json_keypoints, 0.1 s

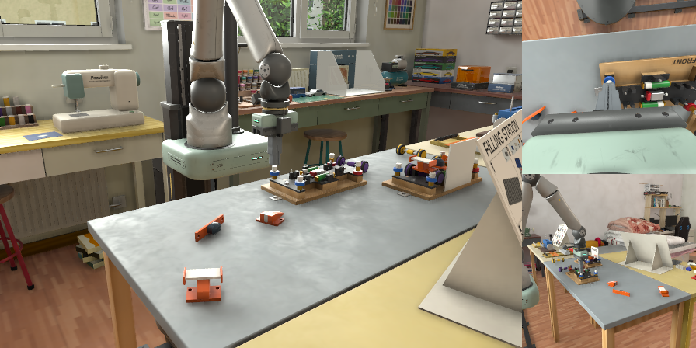R 393 -8 83, 0 0 -100, -1 100 0, 0. Camera 1189 -623 373, -77 56 -31, 58 81 0
{"arm": {"points": [392.8, -8.0, 203.2, 393.1, -18.0, 83.2, 392.8, 2.2, 83.2]}}

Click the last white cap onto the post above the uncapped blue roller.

{"arm": {"points": [392.8, -8.2, 203.1, 393.1, -17.8, 83.0, 392.8, 2.2, 83.1]}}
